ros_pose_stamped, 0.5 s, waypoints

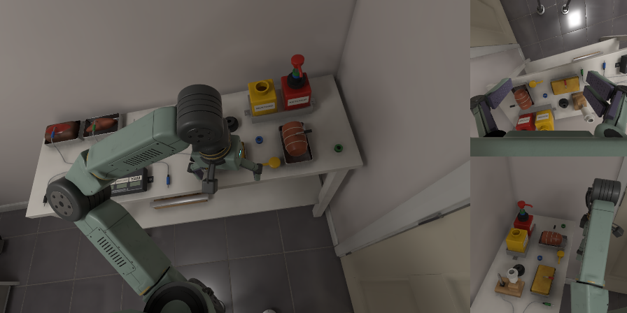R 528 -50 265, 0 0 -100, 0 100 0, 120. Base. Camera 325 -191 837, 39 21 -90, 17 -97 -16
pose: {position: {x: 0.5283, y: -0.0499, z: 0.2646}, orientation: {x: 0.000, y: 1.000, z: 0.000, w: 0.001}}
gripper: {position: 0.1200}
base: {forward: 0.0000, left: 0.0000, turn_left: 0.000}

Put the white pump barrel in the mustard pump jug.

pose: {position: {x: 0.5297, y: -0.0499, z: 0.2637}, orientation: {x: 0.000, y: 1.000, z: 0.000, w: 0.000}}
base: {forward: 0.0943, left: 0.0131, turn_left: -0.003}
